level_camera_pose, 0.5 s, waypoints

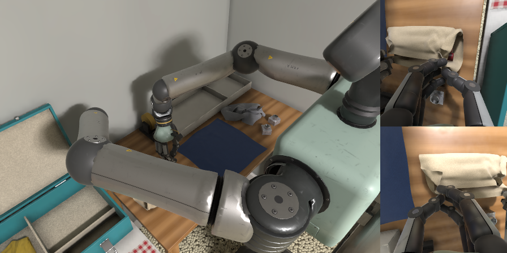R -98 824 688, 9 94 -32, -71 -17 -68, 0, tips 0 -6 145, 23 -4 144, 0 9 149, -23 -4 144. L -219 823 579, 40 92 -2, -68 28 -67, 0, tips 0 4 143, 23 -2 145, 0 -11 147, -23 -2 145. Base. Camera 886, -2 69 72, 100 3 0
R475706422509594468429483432000t500500500i500500500m500500500r500500500 L445706395540592498432528433000t500500500i500500500m500500500r500500500 B500500500

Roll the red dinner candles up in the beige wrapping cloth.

R479704418499597477429483432000t500510496i500500501m500487495 L449704391531595508431528433000t500495498m500509497
